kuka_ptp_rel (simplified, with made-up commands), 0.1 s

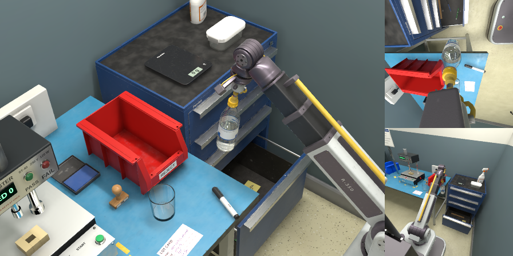R joints -3 127 81 81 0 -113 85, 608 33 1065, 23 1 -97, -96 -14 -23, 0. Torso joints 371. Camera -80 1001 2086, 48 -54 -69, -77 -64 -4

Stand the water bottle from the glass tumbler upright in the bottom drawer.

PTP_REL {A1 2.13, A2 -0.96, A3 -1.8, A4 -1.8, A5 -0.28, A6 1.28, A7 -0.13}
